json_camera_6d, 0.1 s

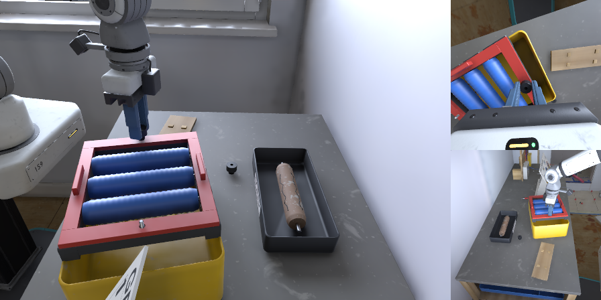R -159 -41 593, -3 82 58, 19 -56 80, 23. Camera 482, 3 -82 -58
{"arm": {"position": [-0.159, -0.041, 0.593], "rotation": [-0.982, -0.134, 0.136, 0.188, -0.563, 0.805], "gripper": 0.023}}

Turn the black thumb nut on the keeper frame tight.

{"arm": {"position": [-0.159, -0.041, 0.594], "rotation": [-0.983, -0.132, 0.129, 0.182, -0.569, 0.802], "gripper": 0.000}}
